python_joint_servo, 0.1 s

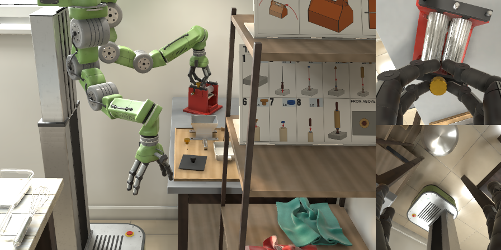R joints 52 -29 78 53 134 128 -138, 315 -494 87, 0 0 -100, -76 -65 0, 126, tips 18 -74 147, 18 74 147, -18 74 147, -18 -74 147. L joints 20 -4 61 62 54 -148 -163, 502 372 168, 5 12 -99, 94 -35 0, 1, tips 18 12 141, 18 -6 141, -18 -17 146, -18 18 146. Torso joints 812. Base. Camera 429 -1801 869, 1 92 -40, 100 0 2
right.servo_j([0.902, -0.507, 1.368, 0.927, 2.347, 2.230, -2.403])
right.gripper.move(0.126)
right.move_thumb(0.018, -0.074, 0.147)
right.move_index(0.018, 0.074, 0.147)
right.move_middle(-0.018, 0.074, 0.147)
right.move_ring(-0.018, -0.074, 0.147)
left.servo_j([0.342, -0.078, 1.057, 1.080, 0.945, -2.583, -2.837])
left.gripper.move(0.001)
left.move_thumb(0.018, 0.012, 0.141)
left.move_index(0.018, -0.006, 0.141)
left.move_middle(-0.018, -0.017, 0.146)
left.move_ring(-0.018, 0.018, 0.146)
torso.move(0.812)
base.move(0.000, 0.000, 0.000)

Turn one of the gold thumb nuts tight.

right.servo_j([0.900, -0.508, 1.369, 0.928, 2.346, 2.231, -2.402])
left.servo_j([0.345, -0.075, 1.054, 1.079, 0.942, -2.579, -2.836])
left.gripper.move(0.035)
left.move_thumb(0.018, 0.029, 0.145)
left.move_index(0.018, -0.028, 0.147)
left.move_middle(-0.018, -0.023, 0.146)
left.move_ring(-0.018, 0.023, 0.146)
